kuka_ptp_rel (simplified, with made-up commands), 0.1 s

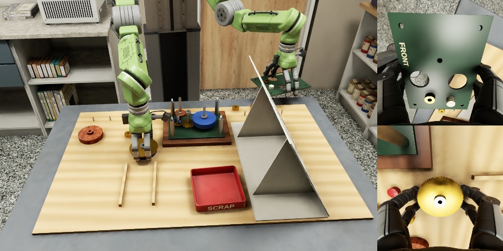R joints -3 32 33 20 32 -103 40, 639 -165 25, 0 0 -100, 100 -9 0, 79, tips 18 -48 147, 18 47 147, -18 48 147, -18 -48 147. L joints 31 -30 73 61 48 -132 -148, 394 382 66, 0 0 -100, 97 25 0, 126, tips 18 74 145, 18 -76 144, -18 -76 144, -18 73 145. Torso joints 795. Base. Camera 1405 -113 698, -78 10 -61, 14 99 -2

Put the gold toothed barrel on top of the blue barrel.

R: PTP_REL {A1 -0.01, A2 -0.16, A3 0.17, A4 0.06, A5 0.03, A6 -0.07, A7 0.04}
R: GRIP(44.7)
R: SET_thumb({thumb_x 0.0, thumb_y 17.4, thumb_z -1.4})
R: SET_index({index_x 0.0, index_y -21.1, index_z -5.5})
R: SET_middle({middle_x 0.0, middle_y -21.1, middle_z -5.5})
R: SET_ring({ring_x 0.0, ring_y 21.4, ring_z -5.5})
L: PTP_REL {A1 0.04, A2 -0.06, A3 0.02, A4 0.06, A5 0.02, A6 0.00, A7 -0.03}
L: GRIP(118.9)
